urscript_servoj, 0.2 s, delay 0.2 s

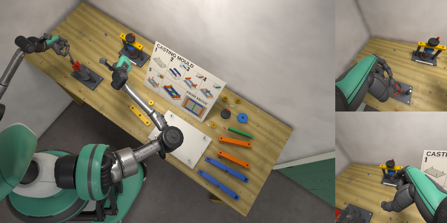R joints 51 61 -50 115 -143 59 -76, 573 -198 254, 40 56 -73, 81 -58 0, 42, tips 15 7 124, 15 86 126, 6 43 74, -10 41 66, -22 39 60. L joints 69 22 -48 75 -124 75 -129, 629 38 268, -11 -47 -88, -99 -3 15, 0, tips 18 -35 107, 19 -55 108, 6 -45 63, -10 -43 56, -22 -42 51. Torso joints 327. Base. Camera -44 -455 1282, 33 0 -95, -1 -100 0
servoj([0.8928, 1.0686, -0.8684, 2.0110, -2.4993, 1.0215, -1.3221]) # right
rq_move(142) # right
set_thumb([0.015, 0.007, 0.124]) # right
set_index([0.015, 0.086, 0.126]) # right
set_middle([0.006, 0.043, 0.074]) # right
set_ring([-0.010, 0.041, 0.066]) # right
set_little([-0.022, 0.039, 0.060]) # right
servoj([1.2017, 0.3831, -0.8350, 1.3100, -2.1664, 1.3039, -2.2513]) # left
rq_move(254) # left
set_thumb([0.018, -0.035, 0.107]) # left
set_index([0.019, -0.055, 0.108]) # left
set_middle([0.006, -0.045, 0.063]) # left
set_ring([-0.010, -0.043, 0.056]) # left
set_little([-0.022, -0.042, 0.051]) # left
set_torso([0.327])
set_base([0.000, 0.000, 0.0000])

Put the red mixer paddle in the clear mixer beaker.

servoj([0.7929, 1.2025, -0.8324, 2.0791, -2.5536, 0.9397, -1.1879]) # right
set_thumb([0.015, 0.008, 0.124]) # right
set_index([0.015, 0.087, 0.125]) # right
set_little([-0.022, 0.039, 0.059]) # right
servoj([1.2393, 0.3020, -0.8502, 1.1409, -2.1407, 1.2599, -2.3458]) # left
rq_move(255) # left
set_thumb([0.019, -0.040, 0.104]) # left
set_index([0.020, -0.050, 0.105]) # left
set_little([-0.021, -0.041, 0.051]) # left
set_base([0.000, 0.000, 0.0002])
